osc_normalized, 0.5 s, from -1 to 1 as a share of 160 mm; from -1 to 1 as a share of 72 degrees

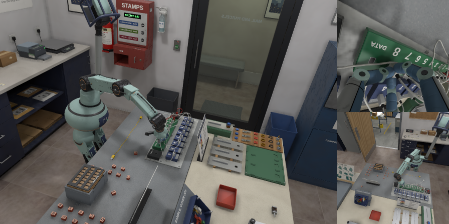R 629 -172 945, 0 45 -89, 3 89 45, 5, tips 0 -5 142, 12 3 144, -13 4 145. Base. Camera 990 -1496 2023, -21 82 -53, 95 29 8

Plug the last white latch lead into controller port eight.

[0.001, -0.003, -0.048, 0.018, -0.005, 0.000, 0.79, 0.000, -0.004, 0.006, 0.000, 0.000, 0.000, 0.000, 0.000, 0.000, 0.000, 0.000, 0.000]
